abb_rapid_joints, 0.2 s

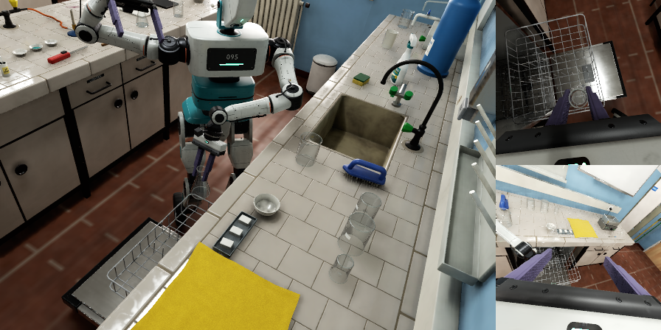R joints 67 106 8 122 -60 91 10, 296 -350 1310, 84 16 -52, 34 -90 27, 128. L joints 80 -4 -100 84 -115 64 47, 433 -169 799, 25 -28 -93, -75 -66 0, 38. Torso joints 329. Camera 1470 -378 1766, -71 28 -64, 27 96 12
T_ROB_R: MoveAbsJ [67.1,106.0,8.4,122.2,-59.5,91.1,9.8], vmax, fine, tool0;
T_ROB_R: g_MoveTo 128.0;
T_ROB_L: MoveAbsJ [79.6,-4.4,-100.1,84.2,-115.5,64.1,47.0], vmax, fine, tool0;
T_ROB_L: g_MoveTo 37.6;
Set_torso [329.4];

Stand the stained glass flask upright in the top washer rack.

T_ROB_R: MoveAbsJ [66.9,106.1,8.6,122.1,-59.4,91.0,9.7], vmax, fine, tool0;
T_ROB_L: MoveAbsJ [75.0,-5.8,-104.7,79.5,-119.1,58.8,47.2], vmax, fine, tool0;
T_ROB_L: g_MoveTo 27.7;
Set_torso [328.6];
